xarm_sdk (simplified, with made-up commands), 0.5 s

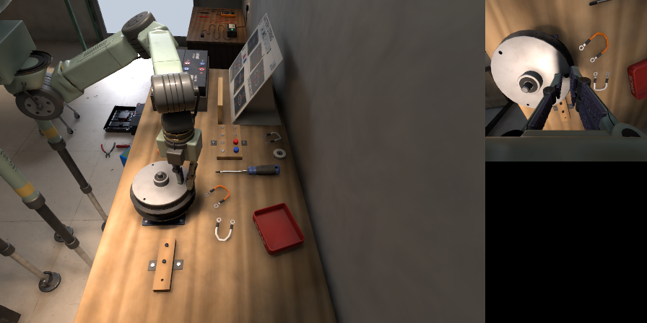R 622 -335 119, 0 1 -100, 95 -31 0, 14. Camera 649 -766 636, 18 66 -73, 98 -19 7
arm.set_servo_cartesian([621.5, -335.3, 118.8, -179.9, -0.3, 71.7])
arm.set_gripper_position(98)

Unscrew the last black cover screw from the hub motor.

arm.set_servo_cartesian([617.8, -329.6, 119.1, -180.0, -0.1, 3.5])
